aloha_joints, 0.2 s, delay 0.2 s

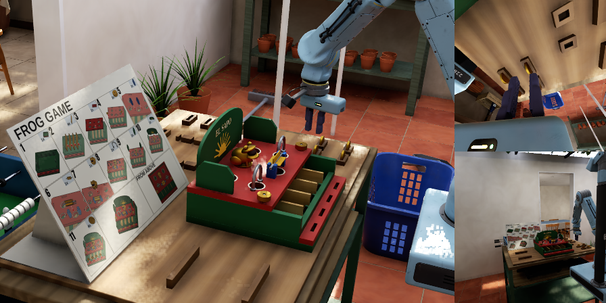R joints -10 25 -27 118 -150 -47 -91, 480 -81 100, 0 0 -100, 97 -24 0, 18. Torso joints 532. Camera 147 1438 730, 31 -85 -42, -93 -36 5
[-0.180, 0.443, -0.470, 2.057, -2.622, -0.827, -1.596, 0.26, 0.532]

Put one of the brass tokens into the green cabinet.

[-0.104, 0.496, -0.440, 2.103, -2.598, -0.719, -1.956, 0.26, 0.532]
